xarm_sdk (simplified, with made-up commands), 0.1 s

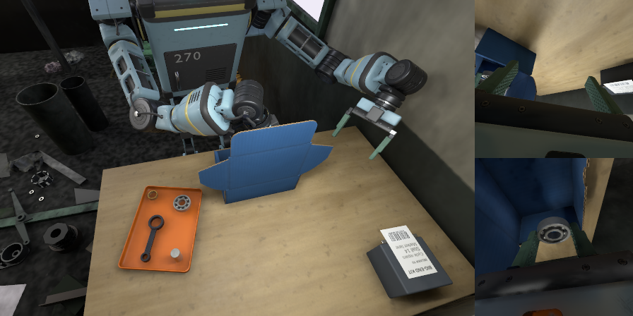R 520 110 971, 3 43 -90, -100 8 1, 51. L 602 334 999, 24 -53 -81, 91 41 0, 110. Base. Camera 907 -151 1483, -58 22 -78, 33 95 3
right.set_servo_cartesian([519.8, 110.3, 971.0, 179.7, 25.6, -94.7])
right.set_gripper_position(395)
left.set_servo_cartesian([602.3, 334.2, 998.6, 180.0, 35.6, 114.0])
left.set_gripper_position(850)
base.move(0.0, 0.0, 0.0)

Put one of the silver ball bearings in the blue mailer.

right.set_servo_cartesian([517.9, 111.5, 944.4, 179.8, 19.6, -94.1])
right.set_gripper_position(309)
left.set_servo_cartesian([602.2, 334.3, 998.6, 180.0, 35.6, 114.0])
base.move(-0.1, -0.1, 0.0)
